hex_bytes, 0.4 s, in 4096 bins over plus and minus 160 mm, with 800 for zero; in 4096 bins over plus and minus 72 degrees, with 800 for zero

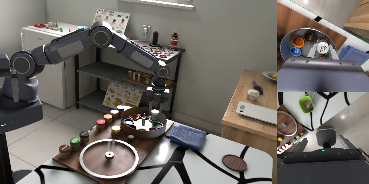R -369 327 583, 0 100 0, -85 0 -53, 110. L 135 586 1061, 0 100 0, 99 0 -13, 39. Base. Camera 655, 4 42 91, 100 -9 0

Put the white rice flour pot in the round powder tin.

8008008008008008000007FE807878800800800B0E800800800
